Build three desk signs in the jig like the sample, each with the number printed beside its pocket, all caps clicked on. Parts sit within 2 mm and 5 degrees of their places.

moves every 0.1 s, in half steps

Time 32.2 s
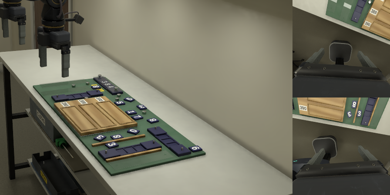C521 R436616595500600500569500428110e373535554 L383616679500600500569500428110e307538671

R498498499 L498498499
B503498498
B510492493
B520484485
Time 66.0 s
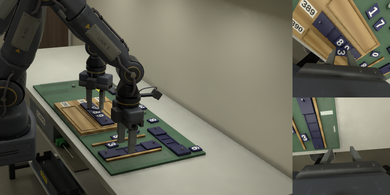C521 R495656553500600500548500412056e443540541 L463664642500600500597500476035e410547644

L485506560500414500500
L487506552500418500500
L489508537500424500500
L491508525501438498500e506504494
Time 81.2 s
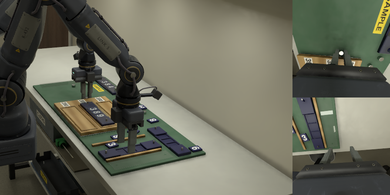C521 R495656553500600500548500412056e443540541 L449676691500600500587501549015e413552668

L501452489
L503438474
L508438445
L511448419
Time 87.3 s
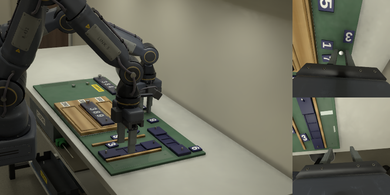C521 R495656553500600500548500412056e443540540 L508676665500600500587500549024e438585651

hold
hold
hold
hold
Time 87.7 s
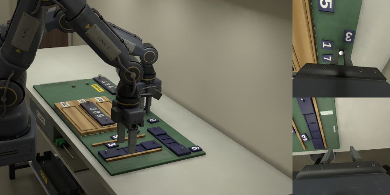C521 R495656553500600500548500412056e443540541 L508676665501600500587499549015e438584651

hold
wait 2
L497486501
L497472498
L490452490
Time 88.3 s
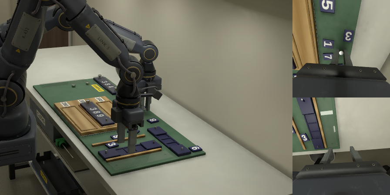C521 R495656553500600500548500412056e443540541 L508673664500600500587499549015e437583651

L478442478
L460438457
L440448439
L429460426499500502500
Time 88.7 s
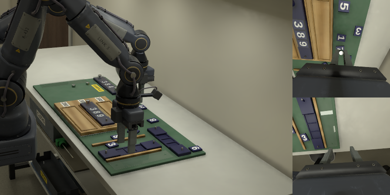C521 R495656553500600500548500412056e443540540 L499661654501600500587499549015e430569645

L426474423
L425486422
L425492422
L427498425
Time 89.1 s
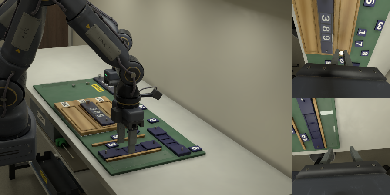C521 R495656553500600500548500412056e443540541 L484659638500600500587500549015e420557636

L435502432
L454506451
L469508469
L484506484
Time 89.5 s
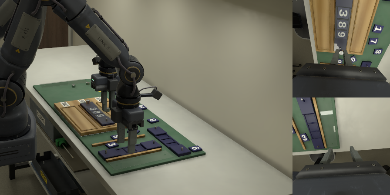C521 R495656553500600500548500412056e443540541 L475660629500600500587500549015e414553629

hold
hold
hold
L497516501
L497530501
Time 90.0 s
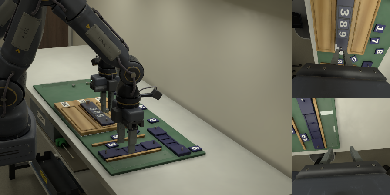C521 R495656553500600500548500412056e443540541 L475662628500600500587500549015e414553629

L497532501
L498522499
L498514499
L497510501
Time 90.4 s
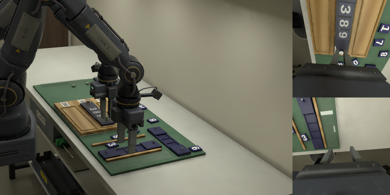C521 R495656553500600500548500412056e443540541 L475667628500600500587500549015e417556628

L499510502
L499510502
L497508501
L497510501
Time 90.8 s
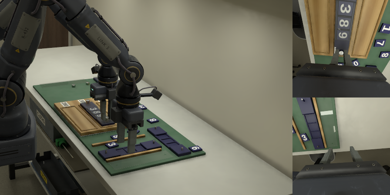C521 R495656553500600500548500412056e443540541 L475668628500600500587500549015e417557628

hold
hold
L497504501
L497498501500500500510
L497498501500500500509
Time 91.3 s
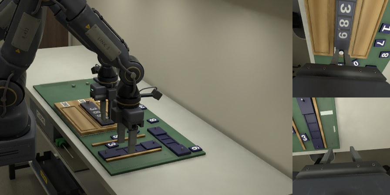C521 R495656553500600500548500412056e443540541 L475668628500600500587500549015e417557628

hold
hold
R498498503500498500500 L497494501
R505498516500484500500 L497484501
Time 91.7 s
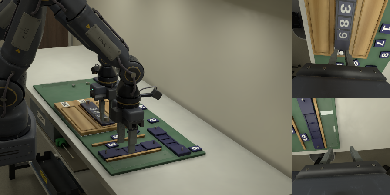C521 R495656554500600500549500413056e443540541 L475668628500600500587500549024e417556628

R512500536500466500500 L497474505500502500533
R521502562500452500500 L487468523500512500500
R529502580500444500500 L474466547500522500500
R534504595500442500500 L460472572500530500500
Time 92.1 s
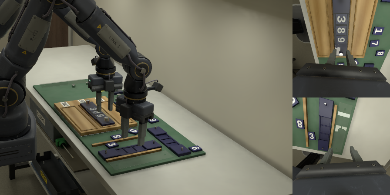C521 R500656567499600500576500435056e448542544 L472662634500600500592500540038e413552632

R537506603501442498500 L453482588500534500500
R539508606501440498500 L448490597500538500500
R538508604501442498500 L447494596500538500500
R538510604500442500500 L447496596500538500500
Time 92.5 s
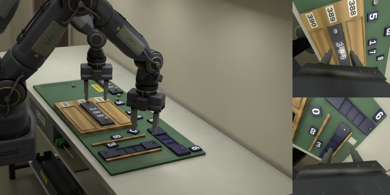C521 R509658588500600500596500472056e459548552 L462660654500600500599500514057e408545647

R539510606500440500500 L447498599500538500500
R539514606501440498500 L447500599500538500500
R538518604501440498500 L447502599502538501500
R534522592501442498500 L448504597502538501500
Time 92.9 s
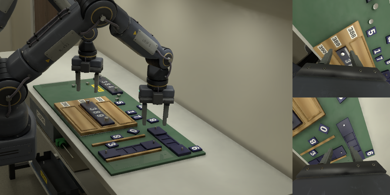C521 R517662610500600500599500515056e470557563 L451660674500600500599500486057e401542662

R531524581501442498500 L448504597502538501500
R522526556501448498500 L447506596500538500500
R511526534500458500500 L447506596500540500500
R504516514500476500500 L448506597500540500500
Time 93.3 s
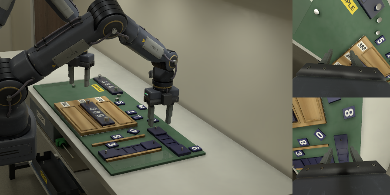C521 R521667620499600499588501547056e477567570 L441662694500600499592500460057e394542675

L448506597500538500500
R498498499501498498500 L448508597500538500500
L450510594503538499500
L450512594503538499500
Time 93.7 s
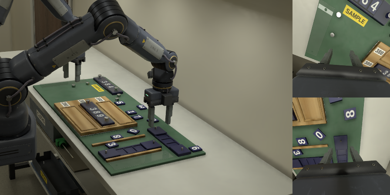C521 R521668621500600500587500549056e477567571 L430664714500600500577500436057e387545687

L450512594500538500500
L450514589500538500500
L457516577500538500500
L469516556502534501500
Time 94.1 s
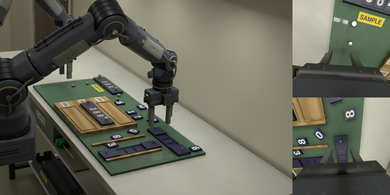C521 R521668621500600500587500549056e477567571 L421667732500600499558499418057e382549697

L481514535502528501500
L490508517501516498500
L497500505501506498500
hold
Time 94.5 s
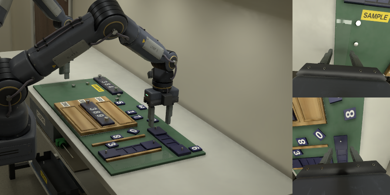C521 R521668621500600500587500549056e477567571 L420668735500600500549500413057e381551700

hold
hold
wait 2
L500498496
hold
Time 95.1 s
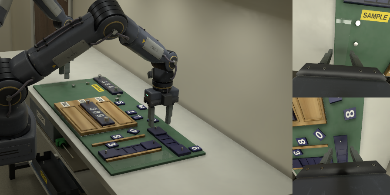C521 R521668621500600500587500549056e477567571 L420668735500600500549500413057e381551700

hold
hold
R501514498 L498500499
R502528497500502500500
R500534496
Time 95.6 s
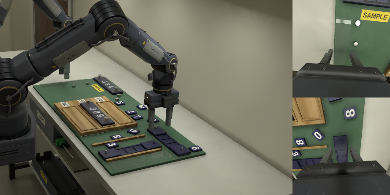C521 R521671620500600500587500549056e478569571 L420669735500600500549500413057e381551700

R499526497
R497520498
R499512497
hold
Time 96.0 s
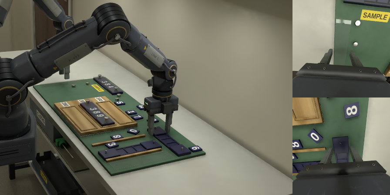C521 R521675620500600500588500548056e480571572 L420669735500600500549500413057e381551700

hold
hold
R498500499500500500460
R498500499500500500460
R498498499500500500460
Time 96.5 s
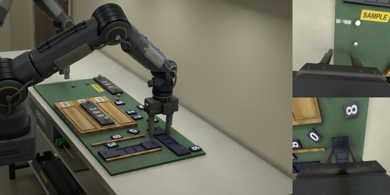C521 R522676620500600500588500548056e480571572 L420669735500600500549500413057e381551700

hold
R498498499
R500500500500500500490
R498500499500500500490
R498500499502500501490
hold
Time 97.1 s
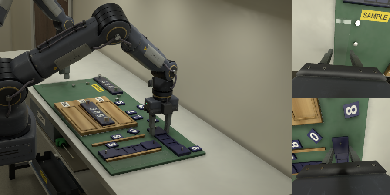C521 R522675620500600500588500548048e480571572 L420669735500600500549500413057e381551700

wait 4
R498488499500500500500
R497474501
R487458511
R472452526
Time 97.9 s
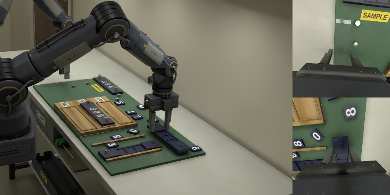C521 R521671621500600500588500548048e478569572 L420669735500600500549500413057e381551700

R451454546 L498498499
R437466559
R428478568
R428484568
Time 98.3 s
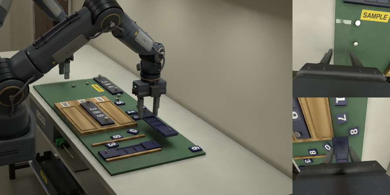C521 R509664633500600500588500548048e473563577 L420669735500600500549500413057e381551700

R427490569
R427494569
R426498571
R423500572502498501500
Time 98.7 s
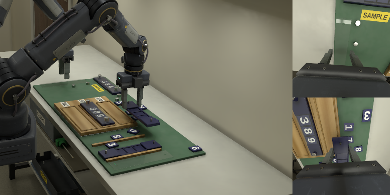C521 R494663647500600499588500548048e469562587 L420669735500600500549500413057e381551700

R427502569
R427504569
R433506563
R440510554
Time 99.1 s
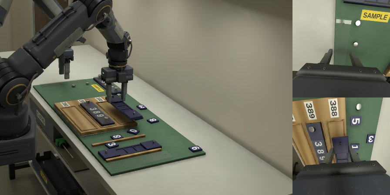C521 R479664662500600500587500549048e464563598 L420669735500600500549500413057e381551700

R454510541
R471510527
R486506513
hold
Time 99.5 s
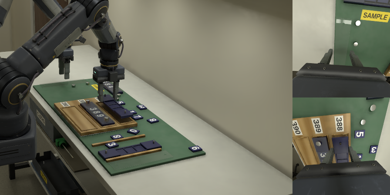C521 R473666669499600500587500549048e461565604 L420669735500600500549500413057e381551700

R499498497
hold
R499500497
R500508496499500497500
R503518495
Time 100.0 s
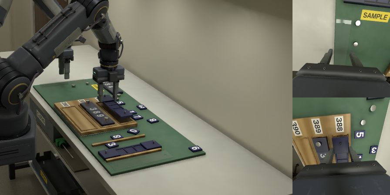C521 R473667669500600500587500549048e461565604 L420669735500600500549500413057e381551700

R501520494
R501516494498502499500
R500510496
R501506498500500500500
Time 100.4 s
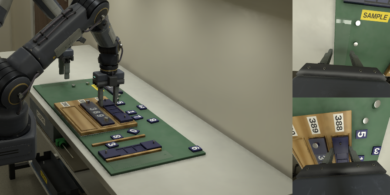C521 R473671668501600499588500548048e461567605 L420669735500600500549500413057e381551700

hold
hold
R499500497502500501510
R499500497502500501508
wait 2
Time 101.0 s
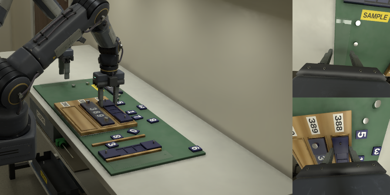C521 R473671668500600499588500548048e462567606 L420669735500600500549500413057e381551700

hold
R499500497
R499496497
R498486499
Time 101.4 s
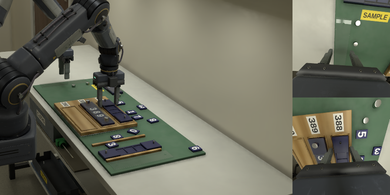C521 R473671668500600499588500548056e462567605 L420669735500600500549500413057e381551700

R500474496500500500487
R504466477
R509464450
R515472424
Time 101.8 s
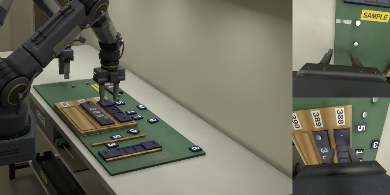C521 R474665662500600500588500548043e462563600 L420669735500600500549500413057e381551700

R520480406500498500500
R521490400
R521496397
R519500396
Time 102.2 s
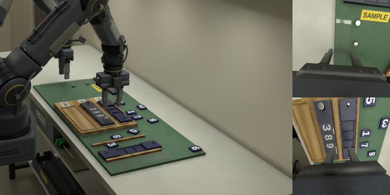C521 R479663641500600500587500549043e463555585 L420669735500600500549500413057e381551700

R520502399
R521506397502498501500
R521510397
R518512405
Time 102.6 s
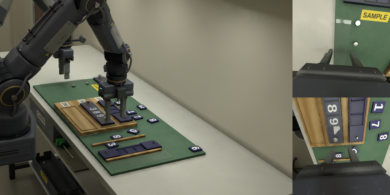C521 R483665620500600501587500550043e463551570 L420669735500600500549500413057e381551700

R515514419
R512514441
R507516458
R504510480
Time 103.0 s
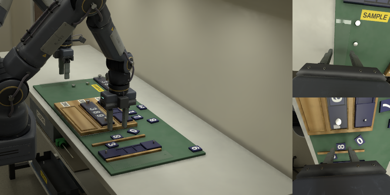C521 R485668609500600500587500550043e463550563 L420668735500600500549500413057e381551700

hold
hold
hold
R498514499
R498528499
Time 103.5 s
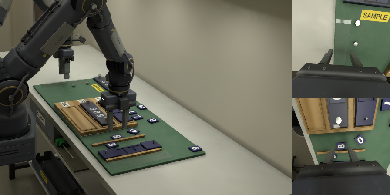C521 R486669609500600500587500550043e463551564 L420668735500600500549500413057e381551700

R498532499
R498526499
R498518499
R498512499
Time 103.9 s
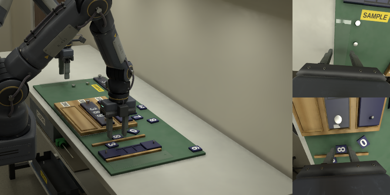C521 R485675609500600500587500550043e466554566 L420669735500600500549500413057e381551700

hold
hold
hold
R498500499500498500460
R498500499500498500460
